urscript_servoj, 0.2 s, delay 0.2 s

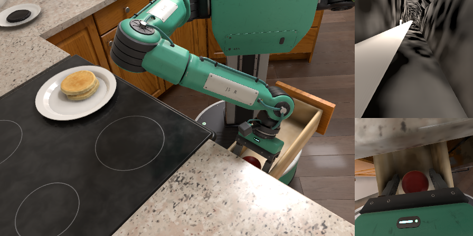R joints 105 16 -119 108 72 -84 134, 575 -86 43, 40 -34 -85, -65 -76 0, 76. L joints 129 34 -114 76 121 -97 37, 647 251 354, 0 0 -100, 0 -100 0, 110. Torso joints 502. Camera 1059 -183 788, -68 -10 -73, -4 99 -10
servoj([1.8335, 0.2776, -2.0729, 1.8848, 1.2617, -1.4639, 2.3474]) # right
rq_move(79) # right
servoj([2.2509, 0.5927, -1.9910, 1.3307, 2.1047, -1.6976, 0.6543]) # left
rq_move(0) # left
set_torso([0.502])

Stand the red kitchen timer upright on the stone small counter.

servoj([1.7875, 0.3453, -2.0175, 1.8539, 1.3619, -1.3793, 2.2401]) # right
servoj([2.2517, 0.5921, -1.9907, 1.3300, 2.1051, -1.6987, 0.6541]) # left
